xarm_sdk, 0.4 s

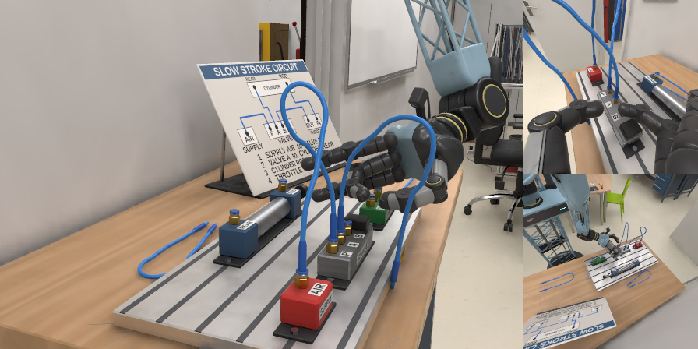R 550 355 107, 61 69 -39, 74 -67 -2, 21, tips 0 -23 158, 30 124 158, 0 21 160, -30 125 157. Base. Camera 604 1073 319, 13 -96 -24, -99 -14 0
arm.set_servo_cartesian([549.8, 354.5, 106.8, -177.5, -66.9, 45.6])
arm.set_gripper_position(119)
arm.move_thumb(0.0, -23.2, 158.2)
arm.move_index(30.3, 123.9, 157.6)
arm.move_middle(0.0, 21.4, 160.2)
arm.move_ring(-30.3, 124.8, 157.0)
base.move(0.0, 0.0, 0.0)

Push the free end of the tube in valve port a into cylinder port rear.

arm.set_servo_cartesian([524.8, 357.4, 112.3, -183.0, -48.3, 38.7])
arm.set_gripper_position(157)
arm.move_thumb(0.0, -26.6, 158.2)
arm.move_index(30.3, 124.6, 156.9)
arm.move_middle(0.0, 24.9, 160.0)
arm.move_ring(-30.3, 124.5, 157.3)
base.move(-0.1, 0.0, 0.0)
